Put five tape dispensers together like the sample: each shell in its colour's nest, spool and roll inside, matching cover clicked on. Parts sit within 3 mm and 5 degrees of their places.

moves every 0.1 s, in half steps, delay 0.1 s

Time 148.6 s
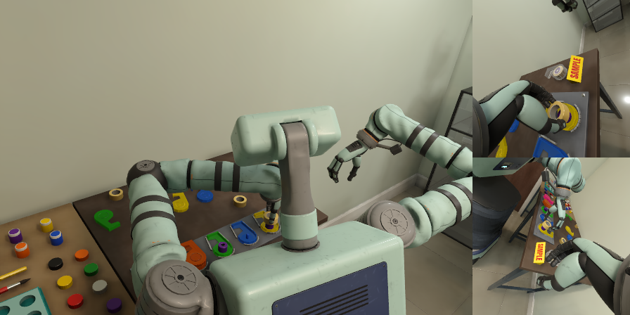C529 R592640480500600500402500481030t512518605i518561605m503560606e660611432 L539657455500600500493500400033t512483604i517438605m504438605e463614424

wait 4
L498500499500502500500
L498504499
L498508499
L499512497
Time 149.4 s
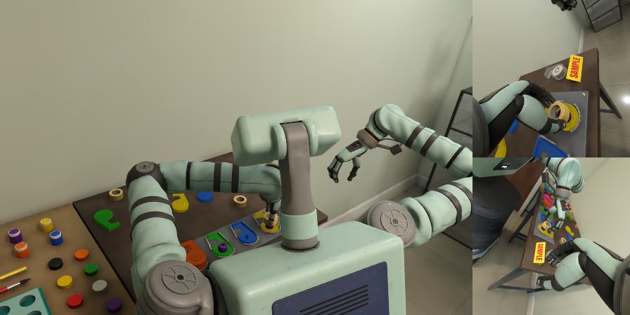C529 R592640480500600500402500481030t512518605i518561605m503560606e660611432 L539658455500600500492500400033t512483604i517438605m504438605e462616424

L499514497t502484496m500505499
L499512497t502488497i500508498m500504499
L498506496t501496500i500503500m500501500
L499502497t500501500i500499500m500499500
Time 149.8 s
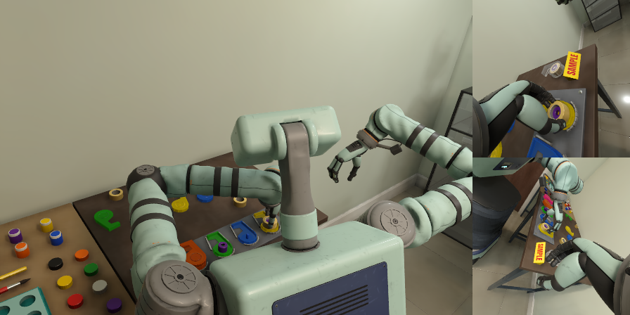C529 R592640480500600500402500481030t512518605i518561605m503560606e660611432 L539661455500600500492500400033t513484604i518438605m503437605e462618425

Lt499501500i500499500
L499496497t499501500i500498500m500498500
Lt500502500i500498500m500497500
Lt500506500i500495500m500494500
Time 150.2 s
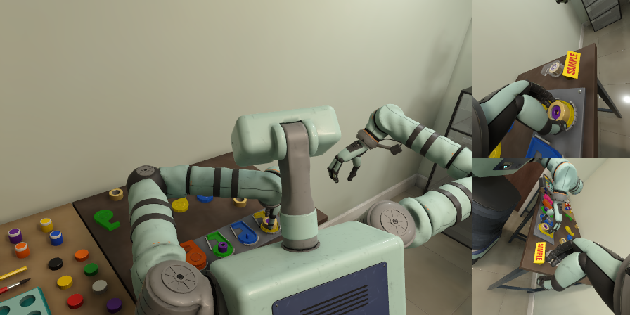C529 R592640480500600500402500481030t512518605i518561605m503560606e660611432 L539662455500600500492500400038t512486605i518435606m503435605e462618425

Li500495500
L499496497i500496500
hold
hold
L497478508
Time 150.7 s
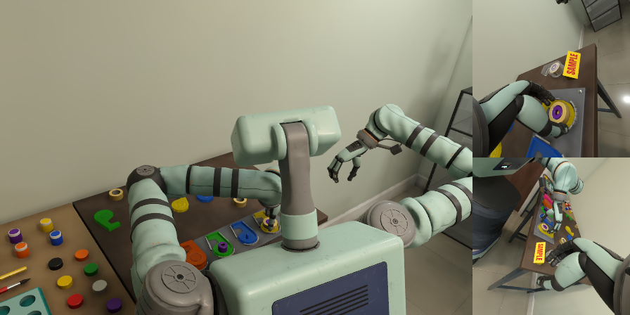C529 R592640480500600500402500481030t512518605i518561605m503560606e660611432 L539662455500600500492500400048t512491605i518430606m503430605e462618425

L493462522500504500500t501496500i500502500m500503500
L489464540500508500500t501494500i500505500m500505500
L483472560500508500500m500505500e493526500
L479480579500510500500t500495500i500505500m500505500
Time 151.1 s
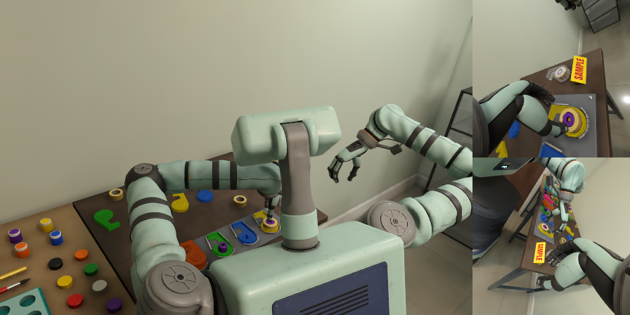C529 R592640480500600500402500481030t512518605i518561605m503560606e660611432 L537655462500600500488500401042t513488605i518433606m503433605e461618424

L478488588500514500500i500502500m500501500
L477492592503514499500t500492499i500506499m500503499
L477496592503514499500t500499500i500502500m500501500
L477500592503514499500
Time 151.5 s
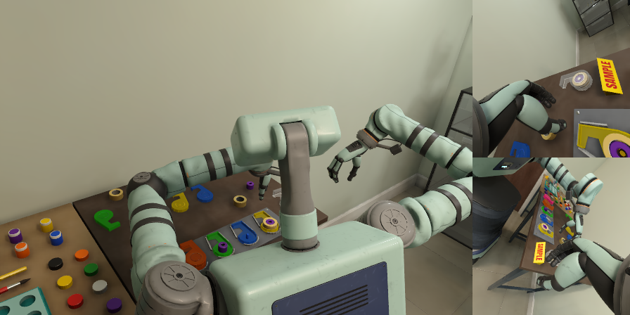C529 R592640480500600500402500481030t512518605i518561605m503560606e660611432 L533653482500600499479499402031t513482604i518438605m503437605e463625425

L477506589503514499500i500498500
L480512577503512499500i500499500
L484516563503510499500t500501500
L489518543503506499500
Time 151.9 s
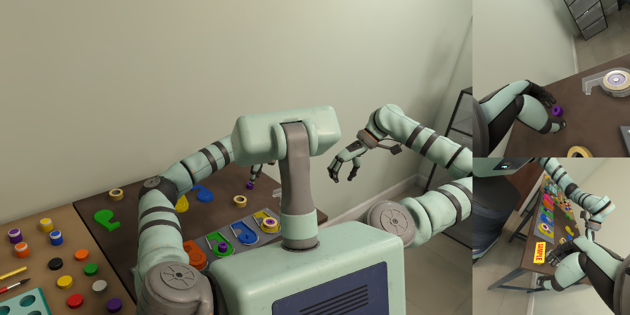C529 R592640480500600500402500481030t512518605i518561605m503560606e660611432 L529655499500600499470499405033t513483605i518438605m503437605e469627427

L492516523
L497510508502502501500
L500506500
hold
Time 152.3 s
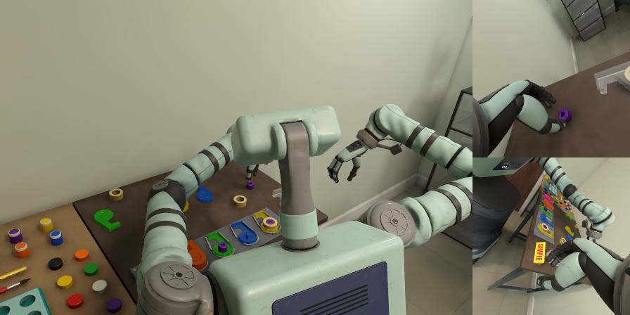C529 R592640480500600500402500481030t512518605i518561605m503560606e660611432 L527659506499600499466499406034t513484605i518437605m503437605e473630428

L499498497
hold
hold
L499506497
L499518497501498498500t500497500i500503500m500503500
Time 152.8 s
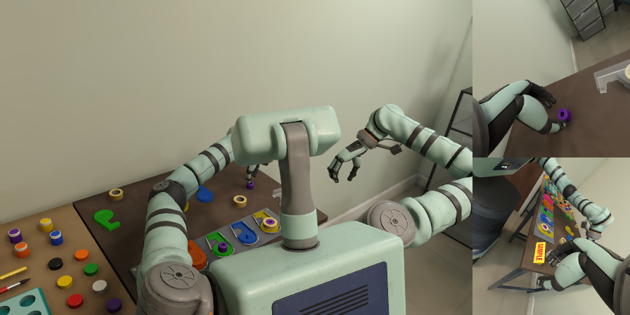C529 R592640480500600500402500481030t512518605i518561605m503560606e660611432 L527660506499600500466499406034t513484605i518437605m503437605e473630428

L498522496t500495500i500505500m500509500
L498518496t500495500i500505500m500505500
L499510497t500495500i500505500m500505500
L500504496t500496500i500505500m500504500
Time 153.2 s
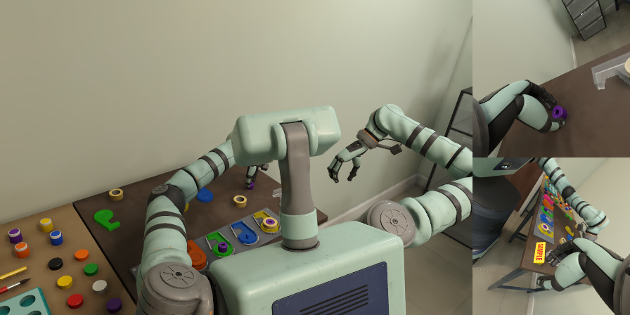C529 R592640480500600500402500481030t512518605i518561605m503560606e660611432 L527665506500600500467500406024t513479605i518442605m503443605e472633427

Lt500496500i500505500
Lt500498499i500502499m500501499
Lt501491497i500504498m500502498
Lt501485495i500508497m500504498
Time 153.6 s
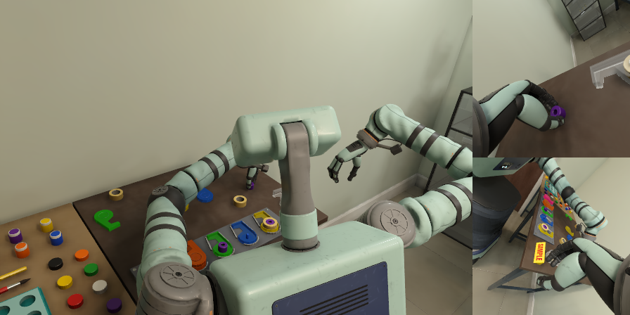C529 R592640480500600500402500481030t512518605i518561605m503560606e660611432 L527665506500600500467500406020t513478605i518445605m503446605e472633427

Lt501490497i500506498m500503499
hold
L499494497m500504499
L499486497
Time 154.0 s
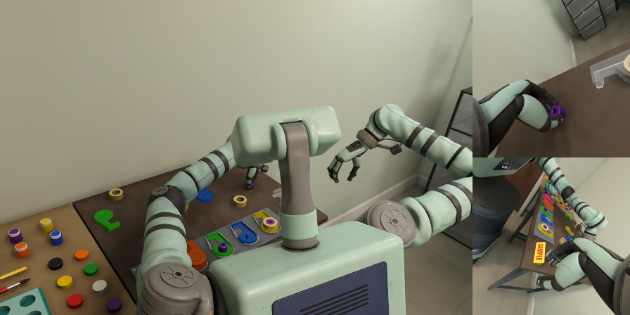C529 R592640480500600500402500481030t512518605i518561605m503560606e660611432 L527666506500600500467500406018t513476604i518446605m503446605e472633427

L499478497
L498468496
L499460494
L500460486500504500500
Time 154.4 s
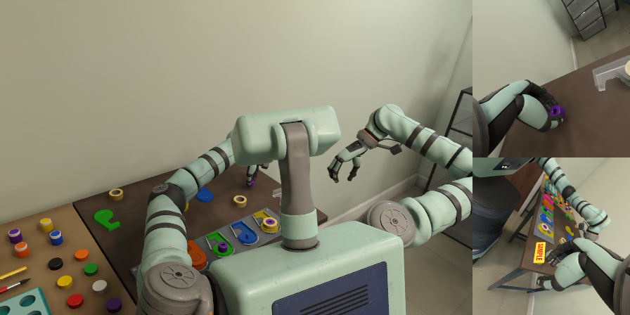C529 R592640480500600500402500481030t512518605i518561605m503560606e660611432 L527662506500600500467500406017t513476604i518446605m503446605e472631427

L498462473500506500500
L495470452500510500500
L494482430500516500500t501490498i499506499
L493488413500520500500t501489497i499507498
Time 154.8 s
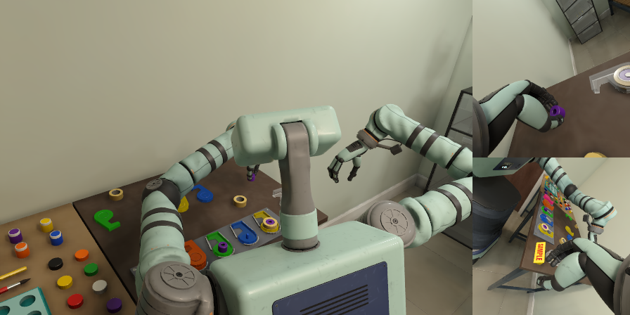C529 R592640480500600500402500481030t512518605i518561605m503560606e660611432 L527654498500600500461500408017t513476604i518446605m503446605e464629426

L494492401500522500500t501487497i499508498m501505498
L494496397498524499500t501487496i499509497
L494496397497524501500
L493498399497524501500
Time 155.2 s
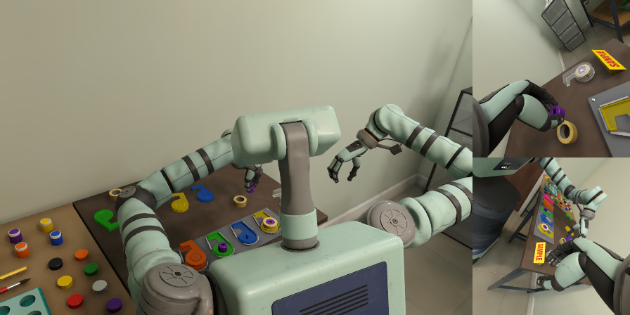C529 R592640480500600500402500481030t512518605i518561605m503560606e660611432 L525653478500600501447501415017t513475604i518446605m503446605e451632420

L493498399497524501500
L494498397497524501500
L495498400498524499500
L496504412497522498500
